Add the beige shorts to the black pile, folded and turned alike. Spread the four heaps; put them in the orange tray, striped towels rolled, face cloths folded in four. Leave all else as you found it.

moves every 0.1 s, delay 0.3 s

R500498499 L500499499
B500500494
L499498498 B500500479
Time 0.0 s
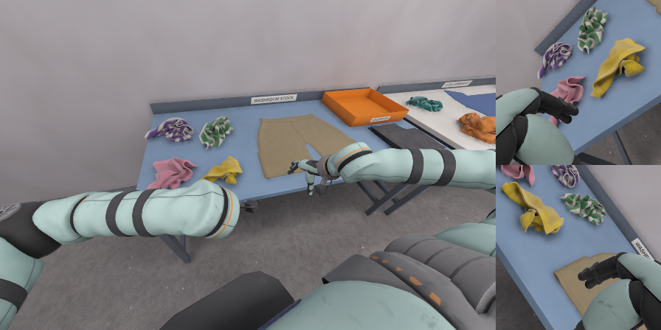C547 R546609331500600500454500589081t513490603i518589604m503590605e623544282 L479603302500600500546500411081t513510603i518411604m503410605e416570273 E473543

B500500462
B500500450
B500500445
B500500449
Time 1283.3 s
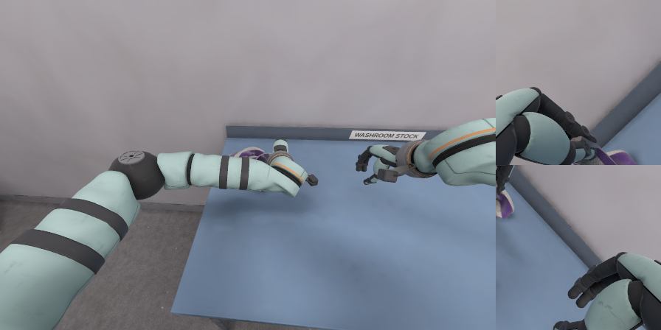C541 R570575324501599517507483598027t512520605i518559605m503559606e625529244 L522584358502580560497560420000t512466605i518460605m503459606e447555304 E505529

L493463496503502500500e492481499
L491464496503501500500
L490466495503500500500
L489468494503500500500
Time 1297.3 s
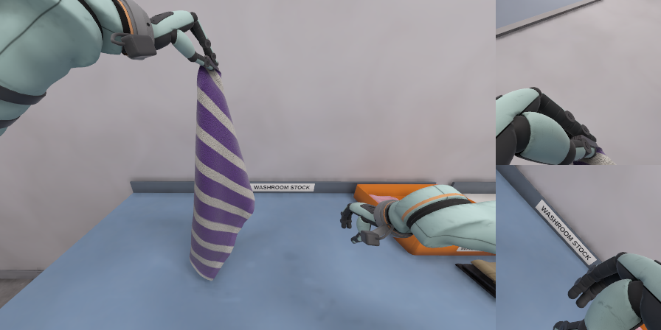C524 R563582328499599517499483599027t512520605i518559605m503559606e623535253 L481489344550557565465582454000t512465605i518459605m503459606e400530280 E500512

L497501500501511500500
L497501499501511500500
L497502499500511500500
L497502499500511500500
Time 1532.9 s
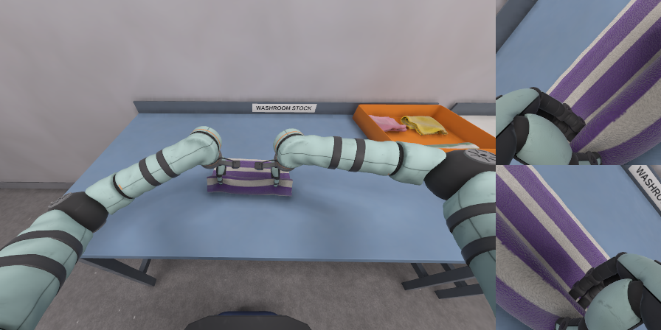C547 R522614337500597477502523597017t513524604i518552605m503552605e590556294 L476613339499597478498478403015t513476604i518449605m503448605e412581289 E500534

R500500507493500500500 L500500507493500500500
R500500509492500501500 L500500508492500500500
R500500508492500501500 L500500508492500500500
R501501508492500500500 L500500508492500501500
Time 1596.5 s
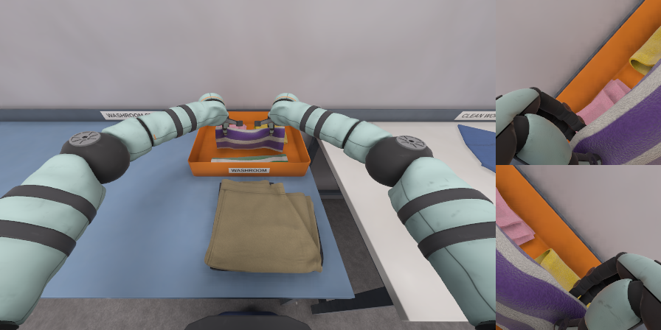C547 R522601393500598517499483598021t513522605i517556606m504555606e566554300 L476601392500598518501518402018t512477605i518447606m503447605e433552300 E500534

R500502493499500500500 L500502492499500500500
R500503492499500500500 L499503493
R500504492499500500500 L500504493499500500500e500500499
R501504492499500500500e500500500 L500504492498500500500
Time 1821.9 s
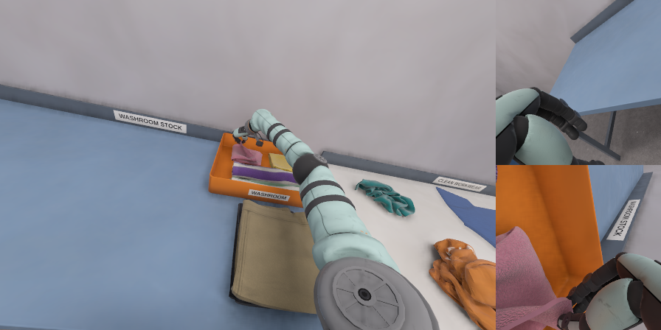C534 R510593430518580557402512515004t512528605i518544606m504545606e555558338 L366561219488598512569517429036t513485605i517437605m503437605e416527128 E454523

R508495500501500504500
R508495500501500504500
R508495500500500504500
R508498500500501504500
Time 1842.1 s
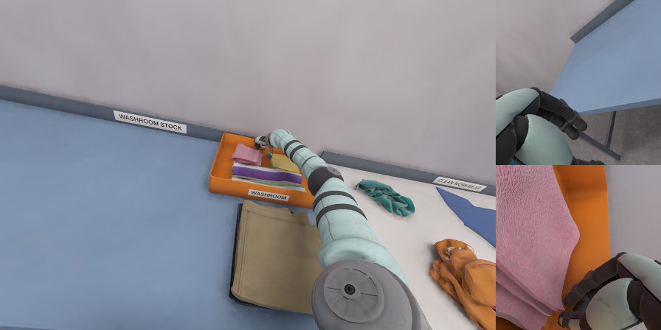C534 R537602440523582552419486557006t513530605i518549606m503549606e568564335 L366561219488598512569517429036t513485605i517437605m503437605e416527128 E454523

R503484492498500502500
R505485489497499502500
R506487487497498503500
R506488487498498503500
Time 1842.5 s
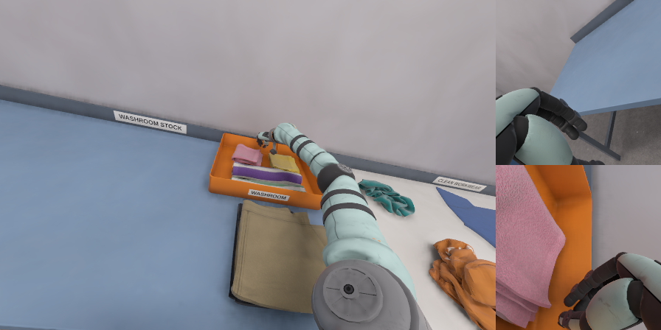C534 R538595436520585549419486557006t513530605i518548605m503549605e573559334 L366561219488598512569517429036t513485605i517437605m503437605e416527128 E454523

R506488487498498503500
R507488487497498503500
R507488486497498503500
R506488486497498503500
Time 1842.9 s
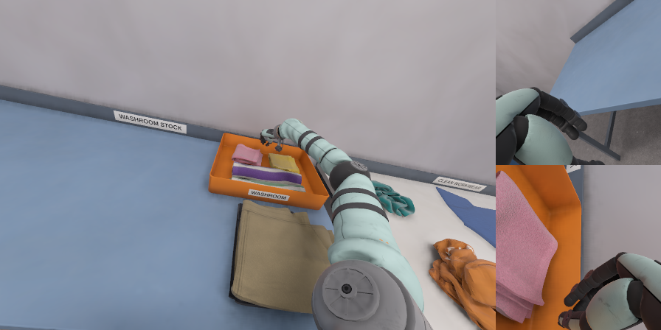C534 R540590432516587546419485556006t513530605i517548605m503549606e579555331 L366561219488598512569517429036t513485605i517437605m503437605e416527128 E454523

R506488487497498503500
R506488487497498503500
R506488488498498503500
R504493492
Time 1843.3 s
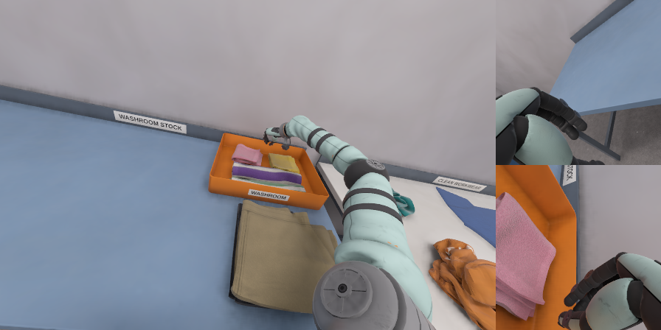C534 R543586426511589543418484554006t513530605i517548605m503549606e585550328 L366561219488598512569517429036t513485605i517437605m503437605e416527128 E454523

R502497496
hold
hold
hold
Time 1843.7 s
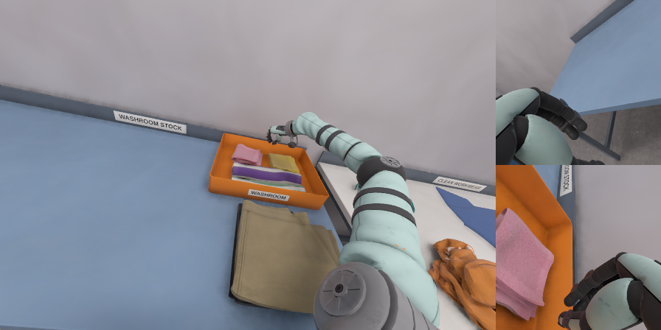C534 R545582422507591541417482553006t513530605i517548605m503549606e588545325 L366561219488598512569517429036t513485605i517437605m503437605e415527128 E454523

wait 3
R501499499
hold
R501498498
hold
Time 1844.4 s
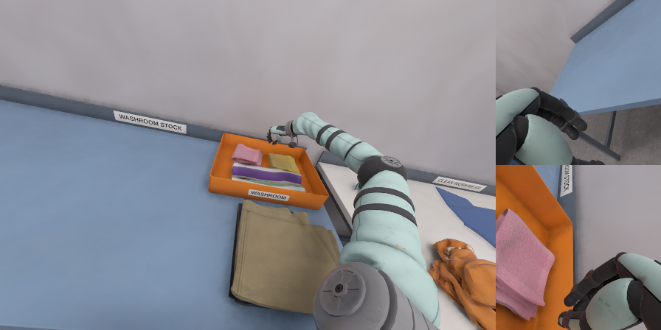C534 R545582422507591541417482553006t513530605i517548605m503549606e588545325 L366561219488598512569517429036t513485605i517437605m503437605e415527128 E454523

R497494493499501501500t500494500i500505500m500505500
R490487484497503502500t500489500i500511500m500511500
R485482477496504503500t500484500i500516500m500515500 L500499498
R484481475496504504500t500482500i500518500m500518500
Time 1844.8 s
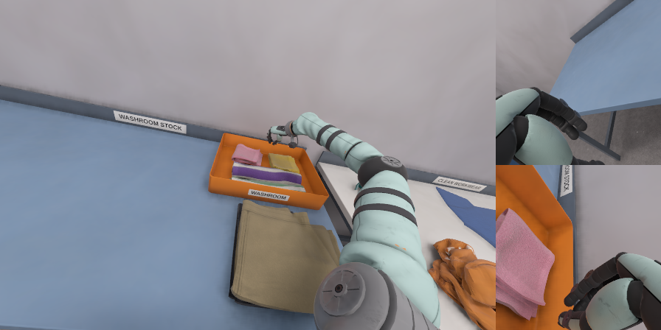C534 R545582421506591541417482553006t513530605i517549605m503549606e588545325 L366561219488598512569517429036t513485605i517437605m503437605e415527128 E454523

R484481475495504504500t500481500i500519500m500518500
R484481476495505504500m500514500
R484482476495505503500
R484482476495504503500
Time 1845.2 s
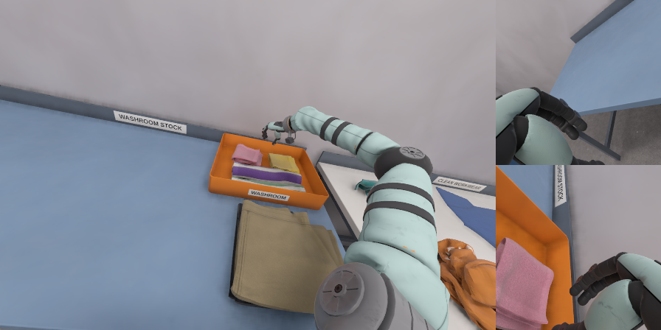C534 R539576413505593536421482558034t513516605i518563605m503563606e591536321 L366561219488598512569517429036t513485605i517437605m503437605e416527128 E454523

R481484474496503504500
R475488470496502505500
R471492468496502505500
R470493468497501505500
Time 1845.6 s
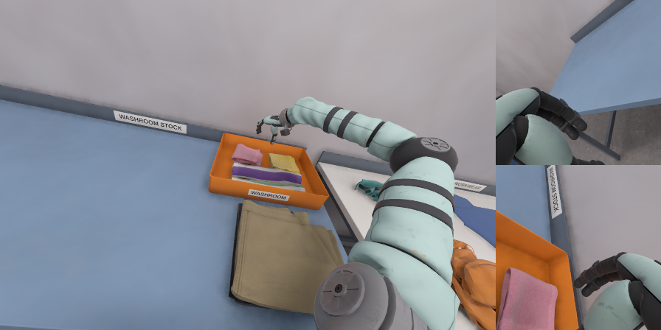C534 R530568401502596528427482566061t513503605i518576605m503576606e591528317 L366561219488598512569517429036t513485605i517437605m503437605e416527128 E454523

R470493469497501505500e499503502
R470493469496501505500
R470493469496501505500
R470494468496501504500
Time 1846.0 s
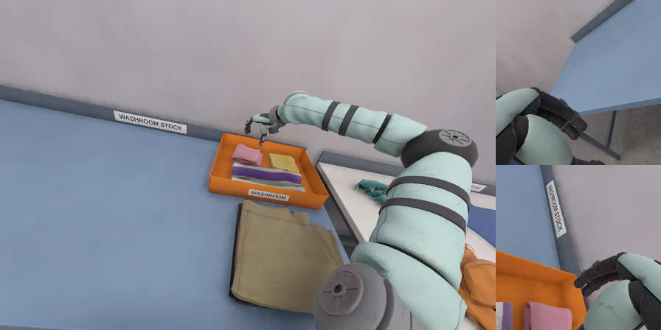C534 R517565388496597523430481569062t513503605i518576605m503577606e591523314 L366561219488598512569517429036t513485605i517437605m503437605e416527128 E454523

R470494468497502505500
R471493469497502505500
R478493476498501504500
R489496488499500502500
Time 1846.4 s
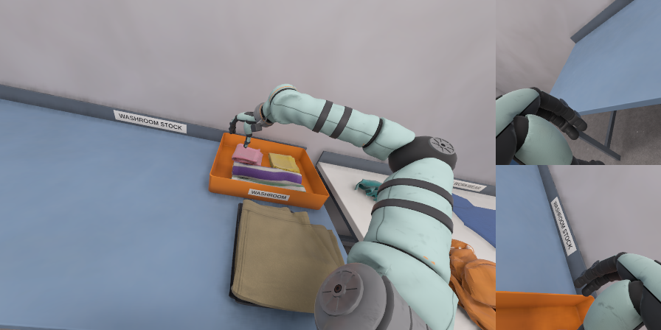C534 R503562373491598518433480572062t513503605i518576605m503577606e591528317 L366561219488598512569517429036t513485605i517437605m503437605e416527128 E454523

hold
hold
hold
hold
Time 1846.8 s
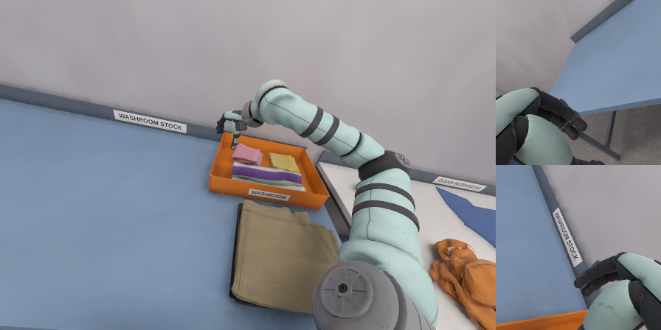C534 R495560365486598516435479573062t513503605i518576605m503577606e587541325 L366561219488598512569517429036t513485605i517437605m503437605e416527128 E454523

hold
R502500501
hold
hold
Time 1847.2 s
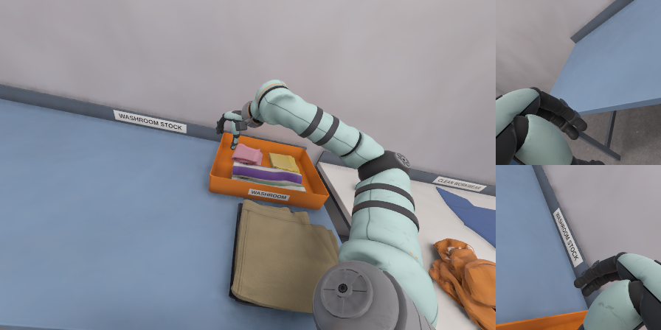C534 R495560365486598516435479573062t513503605i518576605m503577606e587541325 L366561219488598512569517429036t513485605i517437605m503437605e416527128 E454523

hold
hold
hold
hold
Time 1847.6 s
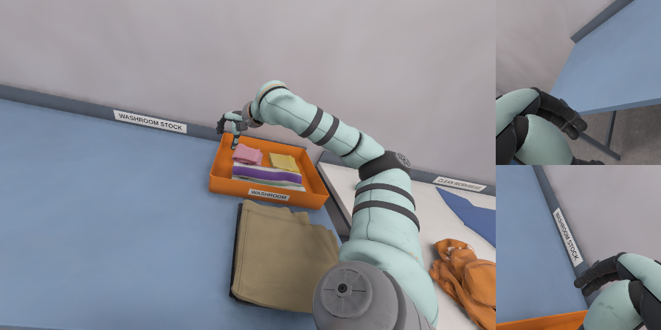C534 R495561366486598516435479573062t513503605i518576605m503577606e587541325 L366561219488598512569517429036t513485605i517437605m503437605e416527128 E454523

hold
hold
hold
hold
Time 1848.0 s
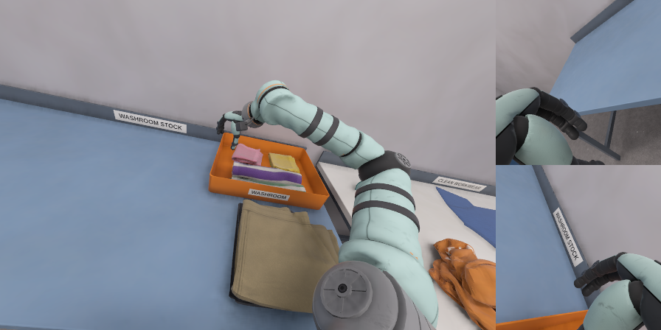C534 R495561366486598516435479573062t513503605i518576605m503577606e587541325 L366561219488598512569517429036t513485605i517437605m503437605e416527128 E454523

hold
hold
hold
hold
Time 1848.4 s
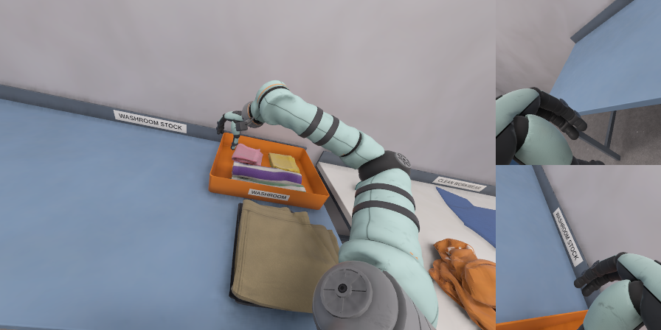C534 R495561366486598516435479573062t513503605i518576605m503577606e587541325 L366561219488598512569517429036t513485605i517437605m503437605e416527128 E454523

done
